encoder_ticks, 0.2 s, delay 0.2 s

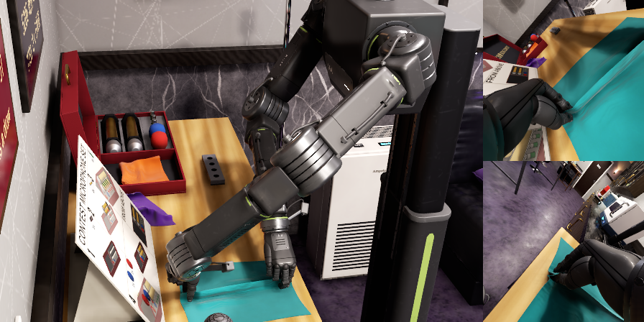R joints 36 -4 -91 75 43 -43 -10, 284 220 13, 0 2 -100, -2 100 2, 0, tips 13 30 105, 20 39 104, 5 40 105, -8 36 47, -18 35 43. L joints 70 37 -124 60 -24 40 71, 492 221 12, -1 0 -100, -2 100 0, 0, tips 12 -29 104, 21 -39 105, 5 -40 105, -8 -34 48, -18 -34 43. Torso joints 846. Base. Camera 617 1296 911, -18 -86 -47, -98 19 3
2460,2004,1014,2898,2540,1563,1930,0,13,30,105,20,39,104,5,40,105,-8,36,47,-18,35,43,2843,2468,641,2734,1779,2507,2855,0,12,-29,104,21,-39,105,5,-40,105,-8,-34,48,-18,-34,43,846,0,0,2048

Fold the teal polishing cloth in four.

2464,2006,1016,2917,2532,1541,1945,0,17,61,89,14,25,97,3,27,96,-8,36,47,-18,35,43,2857,2477,635,2756,1774,2500,2864,0,16,-58,90,14,-26,98,3,-28,97,-9,-36,47,-18,-35,42,846,0,0,2048
